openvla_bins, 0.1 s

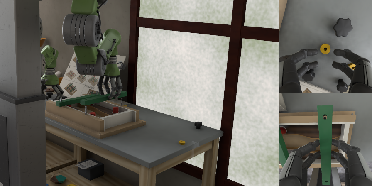R -136 10 1669, -4 97 24, 73 19 -65, 25, tips 18 -20 146, 18 21 146, -18 21 146, -18 -20 146. L -478 43 1971, -4 97 24, -97 -9 21, 36, tips 18 26 131, 18 -26 130, -18 -26 130, -18 26 130. Base. Camera 1333, 4 -97 -24

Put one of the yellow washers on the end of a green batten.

127 130 129 127 128 129 21 128 128 128 128 128 128 128 128 128 128 128 128 128 132 129 128 128 128 72 128 128 128 128 128 128 128 128 128 128 128 128 128 128 128
